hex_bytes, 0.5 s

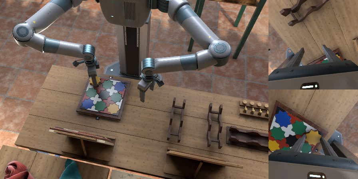R -260 1365 929, 0 100 0, -18 0 98, 69. L 63 1291 773, 0 100 0, -58 0 -82, 85. Base. Camera 1429, -1 85 53, 100 1 0

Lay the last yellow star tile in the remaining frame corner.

80080A8948008008008AC80080080080080080056E800800800
